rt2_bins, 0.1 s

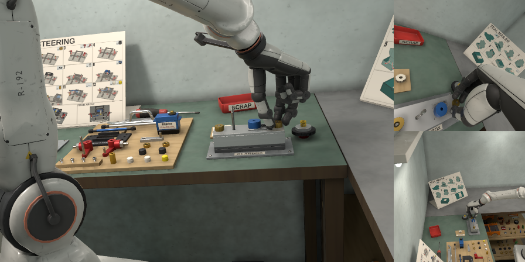R 554 -279 75, 2 -2 -100, 83 -56 3, 15, tips 21 45 176, 34 82 178, 9 83 178, -14 57 93, -30 56 84. Base. Camera -377 -433 400, 88 33 -34, 31 -94 -11

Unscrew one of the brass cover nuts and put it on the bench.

0 128 128 128 128 128 128 255 129 132 127 128 126 127 128 126 127 128 128 128 128 128 127 128 128 128
